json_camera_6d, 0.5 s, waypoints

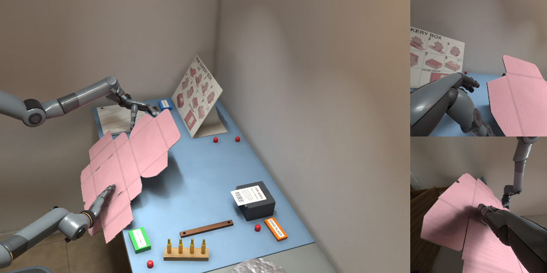R -353 298 1640, 65 33 68, -20 -79 58, 28, tips 58 103 74, 33 143 96, 6 153 101, -22 144 97. L -257 -53 1840, 28 93 -26, -95 23 -19, 96, tips 17 13 122, 29 -107 123, 6 -107 125, -18 -107 121. Base. Camera 2059, 4 -80 -60
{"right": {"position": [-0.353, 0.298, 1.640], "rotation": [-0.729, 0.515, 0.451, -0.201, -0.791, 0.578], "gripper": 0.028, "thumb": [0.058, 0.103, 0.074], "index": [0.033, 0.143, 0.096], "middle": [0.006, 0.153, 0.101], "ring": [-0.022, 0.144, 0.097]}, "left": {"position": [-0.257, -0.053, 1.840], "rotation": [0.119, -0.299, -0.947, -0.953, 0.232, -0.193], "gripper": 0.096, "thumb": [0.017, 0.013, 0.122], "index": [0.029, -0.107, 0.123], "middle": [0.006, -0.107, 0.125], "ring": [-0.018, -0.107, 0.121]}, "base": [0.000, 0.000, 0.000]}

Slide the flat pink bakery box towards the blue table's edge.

{"right": {"position": [-0.349, 0.300, 1.642], "rotation": [-0.784, 0.483, 0.389, -0.166, -0.768, 0.618], "gripper": 0.014, "thumb": [0.057, 0.103, 0.074], "index": [0.033, 0.140, 0.099], "middle": [0.006, 0.144, 0.111], "ring": [-0.022, 0.144, 0.098]}, "left": {"position": [-0.231, 0.013, 1.825], "rotation": [0.128, -0.300, -0.945, -0.950, 0.236, -0.203], "gripper": 0.096, "thumb": [0.017, 0.013, 0.122], "index": [0.030, -0.107, 0.123], "middle": [0.006, -0.107, 0.125], "ring": [-0.018, -0.108, 0.121]}, "base": [0.000, 0.000, -0.001]}
